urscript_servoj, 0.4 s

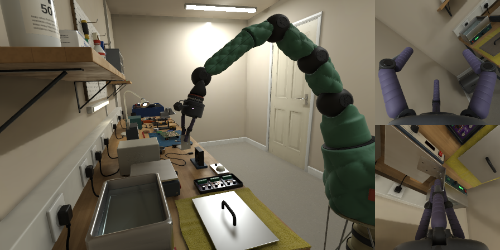R joints 55 8 11 90 -5 36 99, 368 -675 223, 28 -18 -94, -41 87 -29, 6. L joints -6 -22 34 119 106 43 21, 468 10 467, 61 -79 -7, -77 -57 -29, 102. Torso joints 274. Camera 975 -297 428, -84 -50 -21, -51 86 -4
servoj([0.9558, 0.1459, 0.1983, 1.5724, -0.0960, 0.6230, 1.7274]) # right
rq_move(239) # right
servoj([-0.1040, -0.3876, 0.5918, 2.0837, 1.8550, 0.7484, 0.3600]) # left
rq_move(0) # left
set_torso([0.274])

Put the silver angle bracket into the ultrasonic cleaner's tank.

servoj([0.7714, 0.3633, 0.1535, 1.3240, -0.1987, 0.7256, 1.8906]) # right
rq_move(255) # right
servoj([-0.1036, -0.3880, 0.5914, 2.0844, 1.8539, 0.7495, 0.3605]) # left
